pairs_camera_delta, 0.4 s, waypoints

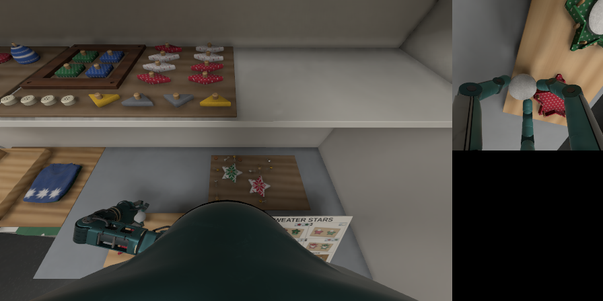R -412 322 704, 3 57 82, -21 81 -55, 47, tips 0 -42 152, 23 13 152, -23 13 152. Base. Camera 832, 0 -56 -83

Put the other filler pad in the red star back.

position x=-21 y=+68 z=-41 rotation rx=-0.2 ry=-6.8 rz=-7.7 grip=-3 thumb thumb_x=+0 thumb_y=+1 thumb_z=+0 index index_x=-1 index_y=+0 index_z=+0 middle middle_x=+1 middle_y=-1 middle_z=+0 | base forward=+0 left=+0 turn_left=+0.0
